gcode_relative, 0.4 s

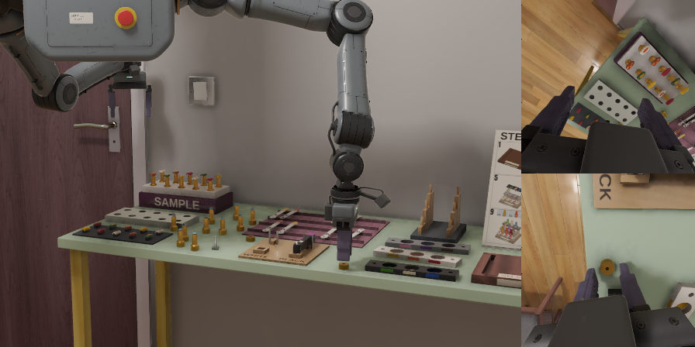R -147 -540 33, 1 0 -100, 95 -32 1, 34. L 533 -44 283, 0 0 -100, 0 -100 0, 94. Base. Camera -1977 -113 582, 97 -12 -19, -13 -99 0

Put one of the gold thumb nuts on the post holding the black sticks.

T1 G91 G1 X-0.7 Y1.1 Z-7.0 A0.2 B0.3 C0.2 S33.6
